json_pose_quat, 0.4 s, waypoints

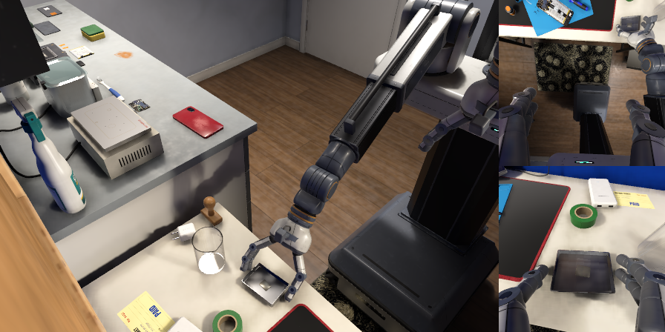R 763 -68 24, 70 8 -71, 20 -98 9, 100, tips 0 -59 146, 12 58 147, -12 58 147. L 531 152 371, 0 0 -100, 0 -100 0, 126, tips 0 75 145, 12 -74 147, -12 -74 147. Camera 1074 265 783, -47 -57 -67, -76 65 -3
{"right": {"position": [0.763, -0.068, 0.024], "rotation": [0.002, 0.917, 0.112, 0.383], "gripper": 0.100, "thumb": [0.000, -0.059, 0.146], "index": [0.012, 0.058, 0.147], "middle": [-0.012, 0.058, 0.147]}, "left": {"position": [0.531, 0.152, 0.371], "rotation": [0.001, -1.000, 0.000, -0.002], "gripper": 0.126, "thumb": [0.000, 0.075, 0.145], "index": [0.012, -0.074, 0.147], "middle": [-0.012, -0.074, 0.147]}}

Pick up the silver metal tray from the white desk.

{"right": {"position": [0.767, -0.069, 0.021], "rotation": [0.002, 0.917, 0.112, 0.384], "gripper": 0.088, "thumb": [0.000, -0.050, 0.146], "index": [0.012, 0.051, 0.147], "middle": [-0.012, 0.051, 0.147]}, "left": {"position": [0.530, 0.152, 0.371]}}
